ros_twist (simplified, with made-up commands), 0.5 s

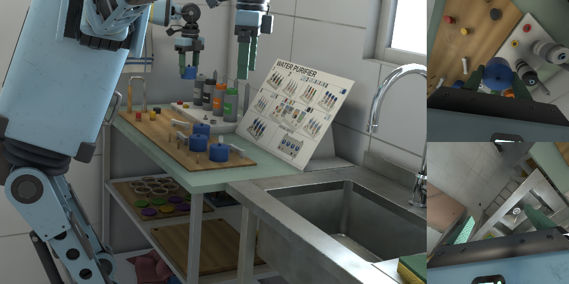R 334 -371 353, -1 0 -100, 42 91 0, 110. L 411 553 190, 1 -1 -100, 81 58 0, 58. Base. Camera -36 -1508 543, 25 93 -28, 97 -24 6

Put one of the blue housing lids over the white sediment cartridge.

right_twist: {linear: {x: 0.000, y: 0.000, z: 0.000}, angular: {x: 0.00, y: 0.00, z: 0.00}}
right_gripper: {position: 0.110}
left_twist: {linear: {x: 0.109, y: 0.178, z: 0.064}, angular: {x: -0.02, y: 0.01, z: 1.48}}
left_gripper: {position: 0.048}
cmd_vel: {linear: {x: 0.000, y: 0.000}, angular: {z: 0.000}}
